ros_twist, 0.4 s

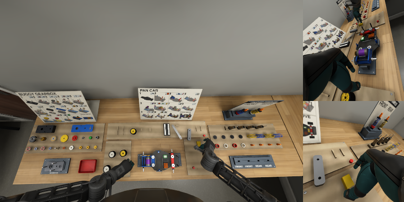R 210 -360 42, 4 10 -99, 61 -79 -5, 44, tips 15 7 124, 15 88 125, 6 43 74, -10 40 66. L 80 145 111, 0 1 -100, -58 82 0, 17, tips 15 -24 124, 15 -70 125, 6 -43 74, -10 -40 66. Base. Head 0 69. Camera 216 0 886, 36 0 -93, 0 -100 0

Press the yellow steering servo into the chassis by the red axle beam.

right_twist: {linear: {x: 0.003, y: -0.008, z: -0.003}, angular: {x: 0.14, y: -0.15, z: 1.16}}
right_gripper: {position: 0.044}
right_thumb: {thumb_x: 0.000, thumb_y: 0.000, thumb_z: 0.000}
right_index: {index_x: 0.000, index_y: 0.000, index_z: 0.000}
right_middle: {middle_x: 0.000, middle_y: 0.000, middle_z: 0.000}
right_ring: {ring_x: 0.000, ring_y: 0.000, ring_z: 0.000}
left_twist: {linear: {x: 0.000, y: 0.000, z: 0.000}, angular: {x: 0.00, y: 0.00, z: 0.00}}
left_gripper: {position: 0.018}
left_thumb: {thumb_x: 0.000, thumb_y: 0.000, thumb_z: 0.000}
left_index: {index_x: 0.000, index_y: 0.000, index_z: 0.000}
left_middle: {middle_x: 0.000, middle_y: 0.000, middle_z: 0.000}
left_ring: {ring_x: 0.000, ring_y: 0.000, ring_z: 0.000}
cmd_vel: {linear: {x: 0.000, y: 0.000}, angular: {z: 0.000}}
head: {pan: 0.00, tilt: 0.00}
